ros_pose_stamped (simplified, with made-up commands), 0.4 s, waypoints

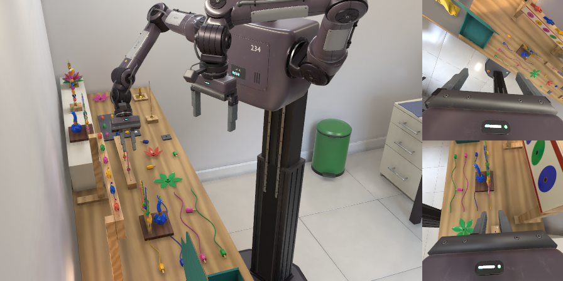R 342 -395 202, 32 56 -76, 88 -48 2, 26. L 452 145 559, 0 0 -100, 0 -100 0, 110. Base. Camera 1202 837 1083, -63 -59 -50, -68 73 0
right_pose: {position: {x: 0.3423, y: -0.3953, z: 0.2015}, orientation: {x: -0.806, y: -0.483, z: -0.299, w: 0.168}}
right_gripper: {position: 0.0258}
left_pose: {position: {x: 0.4519, y: 0.1452, z: 0.5592}, orientation: {x: -1.000, y: 0.000, z: 0.001, w: 0.001}}
left_gripper: {position: 0.1100}
base: {forward: 0.0000, left: 0.0000, turn_left: 0.000}

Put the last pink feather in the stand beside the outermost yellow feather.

right_pose: {position: {x: 0.2884, y: -0.5001, z: 0.1432}, orientation: {x: -0.806, y: -0.483, z: -0.298, w: 0.168}}
left_pose: {position: {x: 0.4518, y: 0.1451, z: 0.5593}, orientation: {x: -1.000, y: 0.000, z: 0.002, w: 0.000}}
base: {forward: 0.0002, left: 0.0000, turn_left: 0.000}
